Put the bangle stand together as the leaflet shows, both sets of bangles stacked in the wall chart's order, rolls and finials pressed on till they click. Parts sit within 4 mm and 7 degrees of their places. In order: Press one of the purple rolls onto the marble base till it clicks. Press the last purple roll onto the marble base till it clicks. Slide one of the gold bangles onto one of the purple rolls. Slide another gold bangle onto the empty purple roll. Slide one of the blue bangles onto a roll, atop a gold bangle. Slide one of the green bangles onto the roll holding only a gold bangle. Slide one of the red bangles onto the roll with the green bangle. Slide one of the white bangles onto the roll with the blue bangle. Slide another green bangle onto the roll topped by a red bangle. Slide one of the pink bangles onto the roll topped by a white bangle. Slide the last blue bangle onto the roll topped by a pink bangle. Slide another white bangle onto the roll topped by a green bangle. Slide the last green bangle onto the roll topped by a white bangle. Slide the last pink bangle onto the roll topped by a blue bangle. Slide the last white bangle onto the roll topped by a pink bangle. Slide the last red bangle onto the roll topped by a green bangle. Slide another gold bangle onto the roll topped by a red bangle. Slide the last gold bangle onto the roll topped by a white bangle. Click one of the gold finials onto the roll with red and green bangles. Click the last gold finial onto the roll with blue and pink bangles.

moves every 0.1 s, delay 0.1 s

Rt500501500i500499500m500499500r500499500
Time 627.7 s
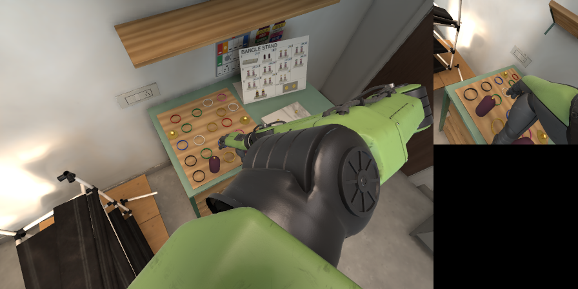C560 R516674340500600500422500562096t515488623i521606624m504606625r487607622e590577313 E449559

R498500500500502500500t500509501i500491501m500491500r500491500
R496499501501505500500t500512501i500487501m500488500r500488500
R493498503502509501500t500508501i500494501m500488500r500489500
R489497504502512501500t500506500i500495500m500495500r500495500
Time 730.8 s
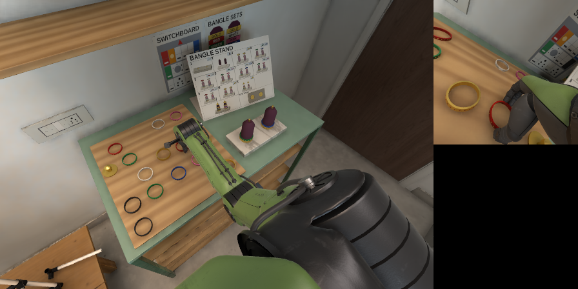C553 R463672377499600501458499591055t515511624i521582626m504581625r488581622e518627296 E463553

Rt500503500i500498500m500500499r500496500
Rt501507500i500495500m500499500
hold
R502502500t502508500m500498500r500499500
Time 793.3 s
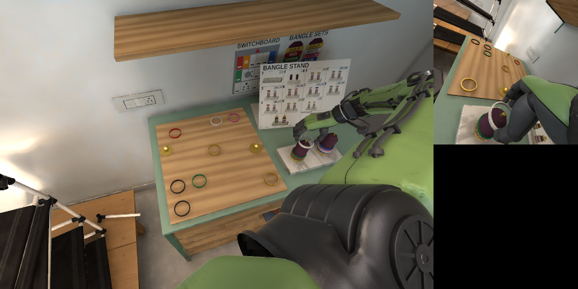C553 R588652368499600501402499521054t514511624i521580625m504579625r487573621e596557315 E463553

hold
R499503500500503500500
R499506500500506500500
R499508500500508500500
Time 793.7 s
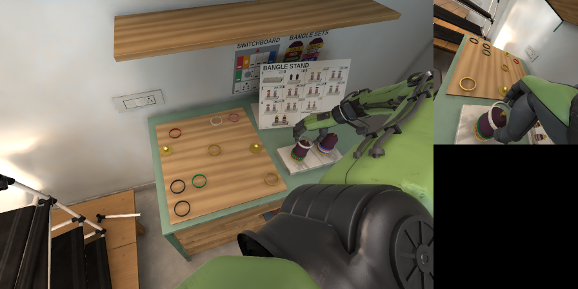C553 R588653368499600501403499524054t514511625i521580626m504579626r487573621e596557314 E463553

R499508500500509500500
R500509500500509500500
R500509500500509500500
R500508500500509500500
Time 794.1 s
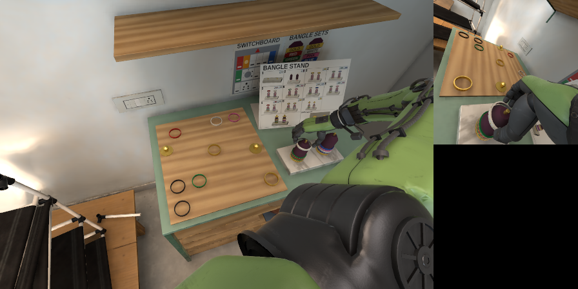C553 R588656368499600501407499537054t514511625i521580626m504579626r487573621e598559312 E463553

R500508500500510500500
R500510500500511500500
R499512500500513500500
R500514500500515500500
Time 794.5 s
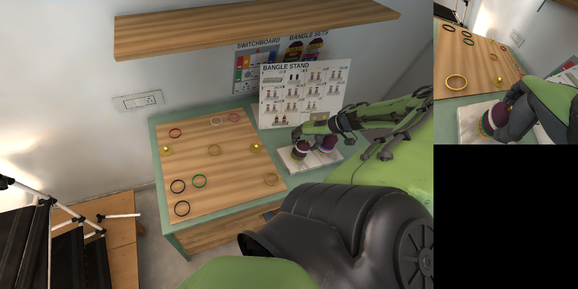C553 R587660368499600500414499551054t514511625i521580626m504579626r487573621e600561310 E463553

R500514500500516500500
R500513500501516500500
R500512501501514500500
R500509500500511500500
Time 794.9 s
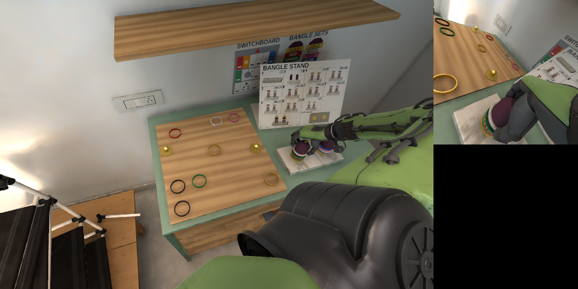C553 R587667368499600501428499570054t514511625i521580626m504579626r487573621e602564306 E463553

R500505500500507500500t501506500i500496500m500498500
R500502500500504500500t500502500i500499500m500499500
Rt500499500i500501500m500501500r500501500
Rt500498500i500502500m500502500r500503500
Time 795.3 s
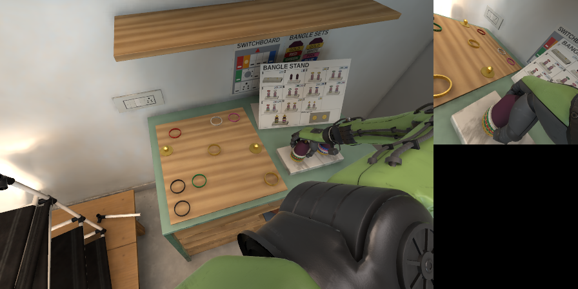C553 R588668368499600500435499576055t515510625i521581626m504579626r487573621e603566304 E463553

Rt500497500i500503500m500504500r500504500
Rt500496500i500504500m500504500r500505500
Rt500493500i500509500m500510500r500516500
hold
